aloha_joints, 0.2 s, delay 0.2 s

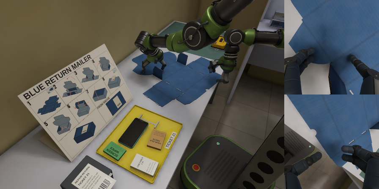R joints -38 -20 109 18 -94 59, 296 -56 56, 38 -6 -92, 85 -37 37, 44, tips 0 -31 130, 12 30 130, -12 30 131. L joints -3 27 44 39 -86 40, 602 103 20, 24 -15 -96, -63 -78 -3, 88, tips 0 54 145, 12 -51 147, -12 -52 145. Torso joints 707. Base. Camera -49 808 667, 54 -52 -66, -68 -73 1
[-0.055, 0.474, 0.763, 0.682, -1.503, 0.694, 0.70, 0.000, 0.054, 0.145, 0.012, -0.051, 0.147, -0.012, -0.052, 0.145, -0.665, -0.356, 1.902, 0.319, -1.634, 1.029, 0.35, 0.000, -0.031, 0.130, 0.012, 0.030, 0.130, -0.012, 0.030, 0.131, 0.707, 0.000, 0.000, 0.000]

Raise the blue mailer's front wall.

[-0.061, 0.479, 0.720, 0.672, -1.461, 0.675, 0.68, 0.000, 0.052, 0.146, 0.012, -0.051, 0.147, -0.012, -0.051, 0.146, -0.684, -0.359, 1.904, 0.356, -1.606, 1.171, 0.35, 0.000, -0.031, 0.130, 0.012, 0.031, 0.130, -0.012, 0.030, 0.131, 0.706, 0.000, 0.000, 0.000]
